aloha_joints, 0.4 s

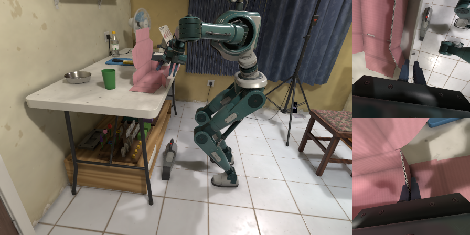R joints 79 41 -100 110 42 -69 83, 516 -151 758, 55 0 -84, -2 -100 -1, 2. L joints 99 50 -107 133 74 -77 -6, 366 164 818, 22 -1 -98, -97 2 -22, 12. Torso joints 279. Base. Camera 202 1324 1153, 10 -88 -47, -99 -13 4
[1.728, 0.873, -1.871, 2.319, 1.299, -1.339, -0.113, 0.11, 1.385, 0.723, -1.749, 1.925, 0.740, -1.203, 1.441, 0.02, 0.279, 0.000, 0.000, 0.000]

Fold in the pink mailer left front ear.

[1.615, 0.884, -1.952, 2.275, 1.100, -1.251, -0.114, 0.11, 1.363, 0.714, -1.758, 1.888, 0.761, -1.176, 1.421, 0.00, 0.278, 0.000, 0.000, 0.000]
